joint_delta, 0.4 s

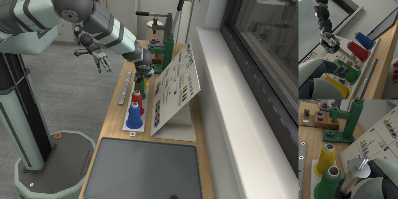R joints 114 11 27 87 -10 -24 -33, 499 -1 917, -41 21 -89, 65 75 -12, 21, tips 12 21 104, 20 53 106, 5 57 106, -8 34 55. L joints 75 68 18 134 -57 7 -141, 301 166 837, 36 -34 -87, -65 58 -50, 81, tips 13 11 103, 20 -89 104, 5 -89 105, -8 -34 56. Torso joints 756. Base. Camera 558 -787 1430, -1 78 -62, 100 6 7

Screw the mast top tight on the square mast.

R539527518630576715653479t506544474i496476488m499475486r500500497 L500499501501500502500500t500500500i500500500m500500500r500500500
